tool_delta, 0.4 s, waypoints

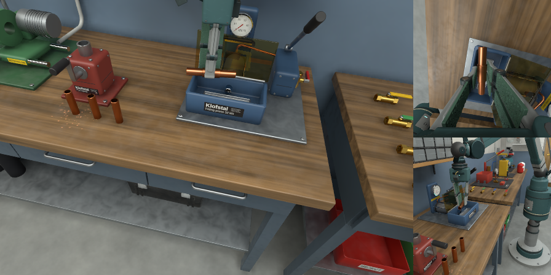R 37 367 622, -1 100 0, -2 0 100, 25. Camera 528, 5 72 69, 100 -7 0

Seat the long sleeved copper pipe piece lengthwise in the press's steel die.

R450513527500499524475
